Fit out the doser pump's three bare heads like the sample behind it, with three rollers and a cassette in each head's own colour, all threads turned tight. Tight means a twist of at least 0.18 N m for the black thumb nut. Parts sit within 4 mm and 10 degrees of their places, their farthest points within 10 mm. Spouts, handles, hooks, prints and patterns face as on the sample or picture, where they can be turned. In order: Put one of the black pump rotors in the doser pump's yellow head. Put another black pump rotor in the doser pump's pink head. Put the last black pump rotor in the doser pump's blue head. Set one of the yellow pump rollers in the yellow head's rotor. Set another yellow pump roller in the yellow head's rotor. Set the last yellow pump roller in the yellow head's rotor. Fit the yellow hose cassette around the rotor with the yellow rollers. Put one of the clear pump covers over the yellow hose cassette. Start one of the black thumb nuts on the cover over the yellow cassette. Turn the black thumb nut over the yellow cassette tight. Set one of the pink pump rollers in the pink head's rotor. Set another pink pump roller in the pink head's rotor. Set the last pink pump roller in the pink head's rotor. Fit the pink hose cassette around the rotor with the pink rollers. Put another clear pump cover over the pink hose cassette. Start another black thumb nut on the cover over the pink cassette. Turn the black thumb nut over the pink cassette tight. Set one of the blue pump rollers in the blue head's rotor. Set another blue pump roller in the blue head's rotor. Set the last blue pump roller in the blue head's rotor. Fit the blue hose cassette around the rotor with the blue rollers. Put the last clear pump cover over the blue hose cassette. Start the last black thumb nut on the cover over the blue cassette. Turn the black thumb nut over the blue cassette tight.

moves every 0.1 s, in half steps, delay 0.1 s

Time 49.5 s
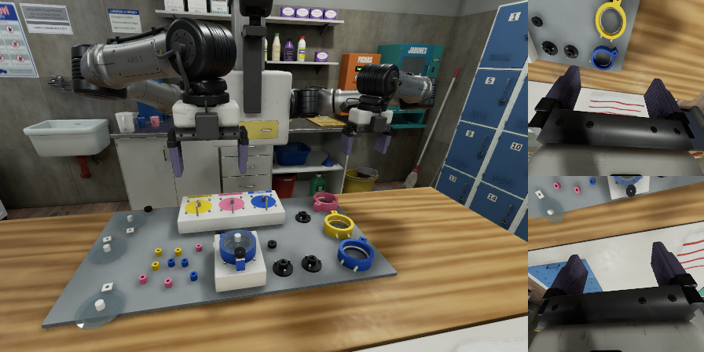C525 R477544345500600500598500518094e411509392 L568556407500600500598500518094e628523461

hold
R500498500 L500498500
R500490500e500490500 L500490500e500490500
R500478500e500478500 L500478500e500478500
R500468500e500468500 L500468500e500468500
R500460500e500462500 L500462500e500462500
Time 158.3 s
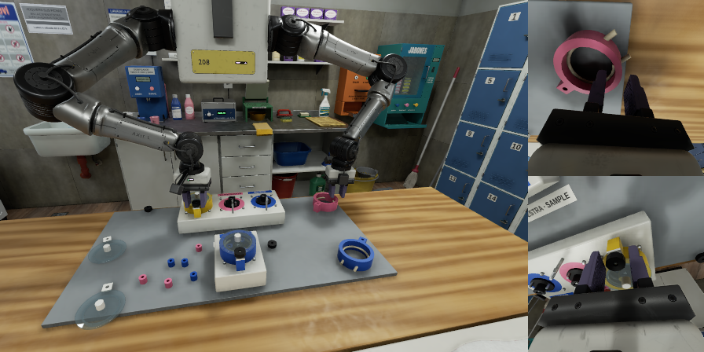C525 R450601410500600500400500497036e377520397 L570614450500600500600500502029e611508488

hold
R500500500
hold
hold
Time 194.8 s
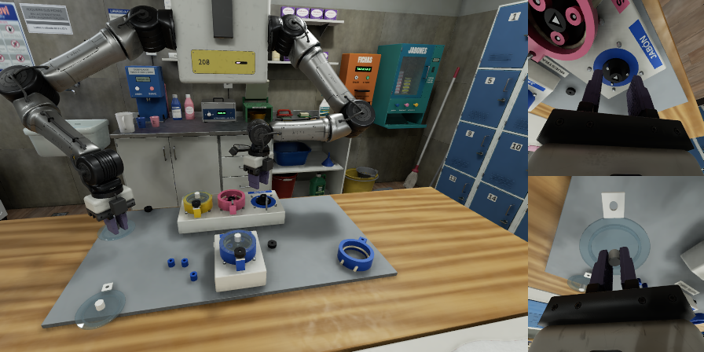C525 R406604387500600500545500589015e342522423 L506596436500600500566500575050e584538457

R540476526500460500500 L613492496500512500500e582432550
R542478526502460500500 L612492500500514500500
R542480524500460500500 L612492498500514500500
R540480524500460500500 L613494496500512500500
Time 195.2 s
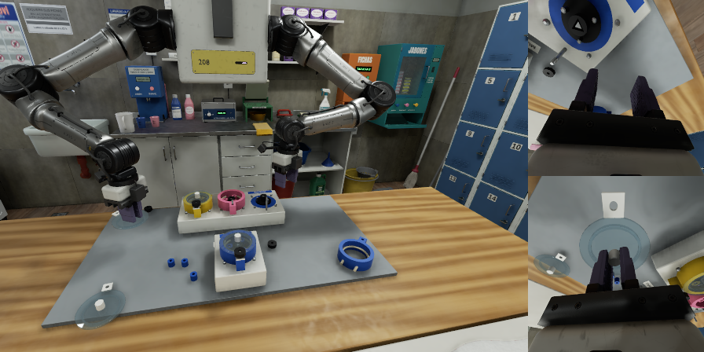C525 R413600392500600500521500598015e344522420 L526594435500600500573500569050e600524469

R538482525500460500500 L612496498500512500500
R540484526500458500500 L610496498500512498500
R542484526500460500500 L609496495500512498500
R540484526502460500500 L594496495500510500500e527444540
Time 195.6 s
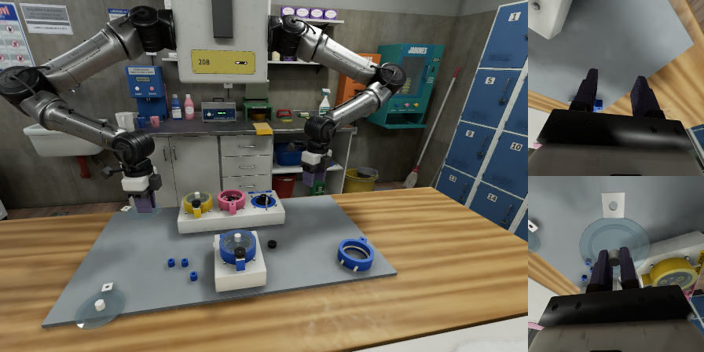C525 R421597397500600500492500600015e348523417 L549593435500600500578500562050e609511481

R540486526502460500500 L571498499500508500500e517462530
R538486525500460500500 L543500500500506500500e509478518
R538486525500460500500
R538488525500460500500
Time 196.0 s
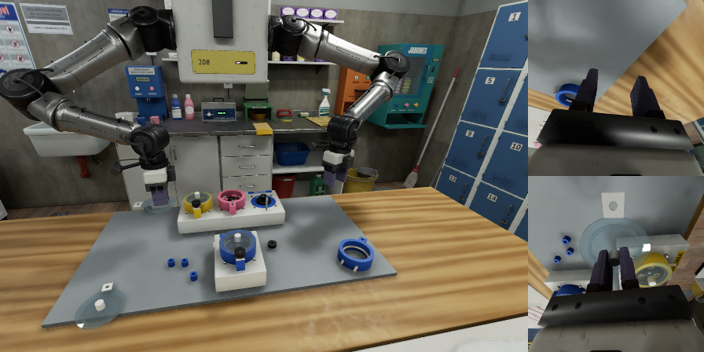C525 R430593403500600500464500593015e353524413 L562593434500600500582500558050e612505485

R542488524500460500500
R540488526500460500500 L500500500
R540490526500460500500
R540490526500460498500
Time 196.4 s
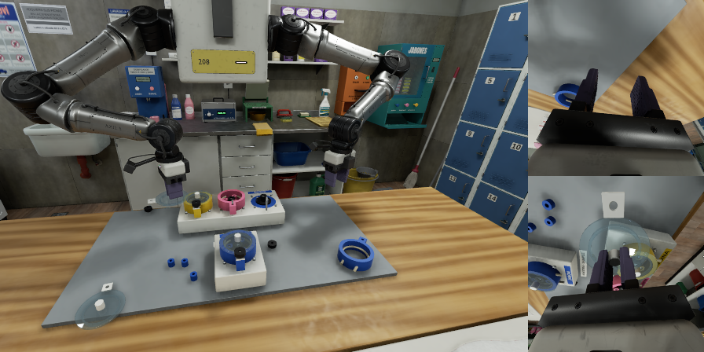C525 R438591408500600500438500579015e360525409 L562593434500600500582500558050e612505485

R540490524500460500500e540500473
R540490526500460500500
R542492526500458500500
R540492526502458500500
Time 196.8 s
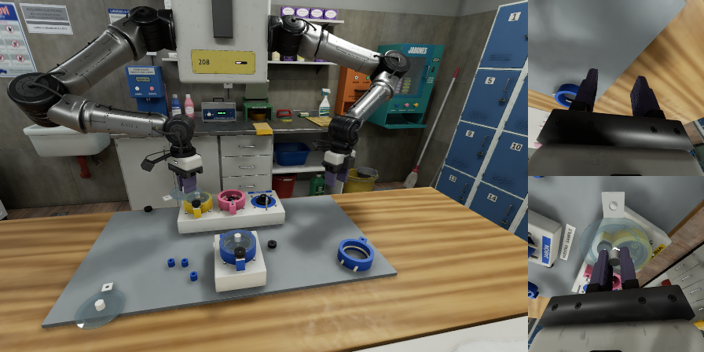C525 R446589413500600500418500558015e368526404 L562593434500600500582500558050e612505485

R540492524500460500500
R540494524500462500500
R540496526500460500500
R540496526500460500500
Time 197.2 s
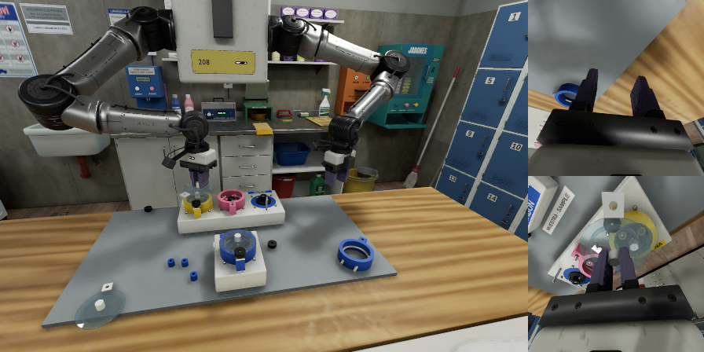C525 R455588418500600500405500532015e378527400 L562593434500600500582500558050e612505485

R540496526500460500500
R540498526500460500500
R540498526500460498500
R540500526500460498500
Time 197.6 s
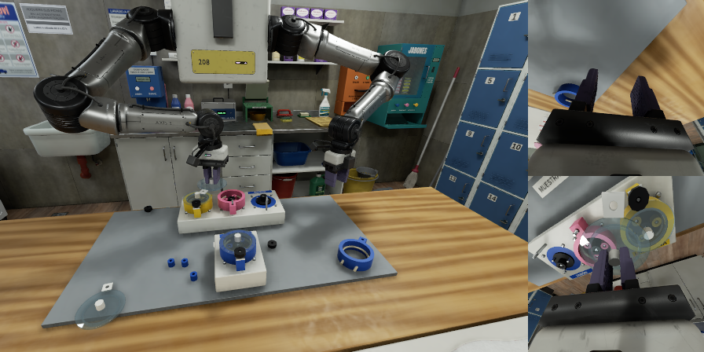C525 R464587424500600500400500499015e388527397 L562593434500600500582500558050e612505485

R540504526500460500500
R538508523500462500500
R533514522500466500500
R523520516500474500500 L500500500
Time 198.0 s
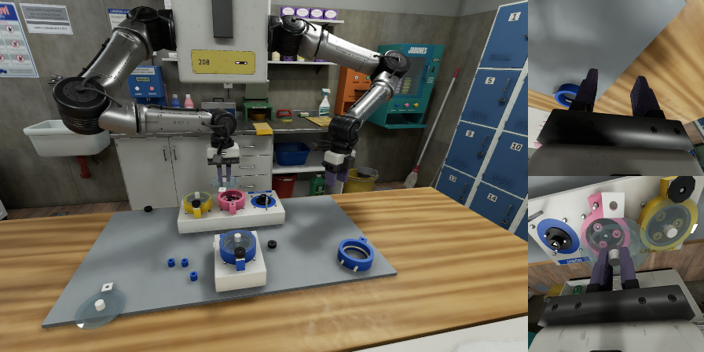C525 R472589429500600500404500472015e399527395 L562593434500600500582500558050e612505485

R515528509500486500500
R508524503500494500500
R502514502
hold
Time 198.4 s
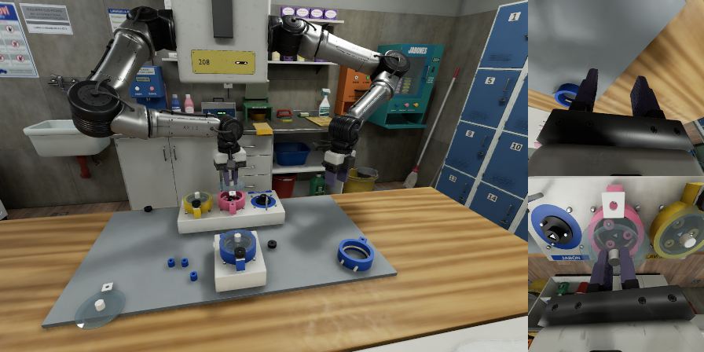C525 R474594431500600500406500465015e402529396 L562593434500600500582500558050e612505485

hold
hold
R498506498
R498512498
R498516500
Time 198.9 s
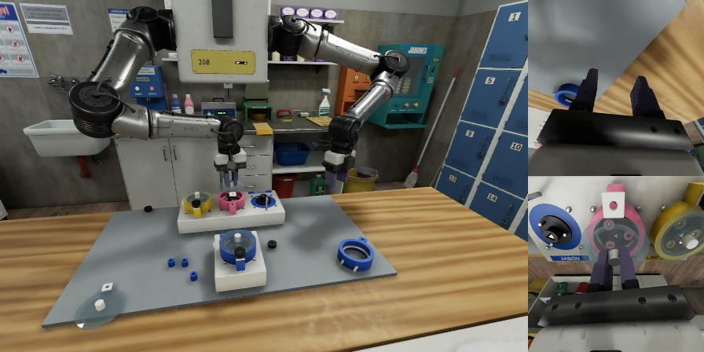C525 R474595430500600500406500465015e402530397 L562593434500600500582500558050e612505485

R498514500
R500514500
R500514500
R500514502
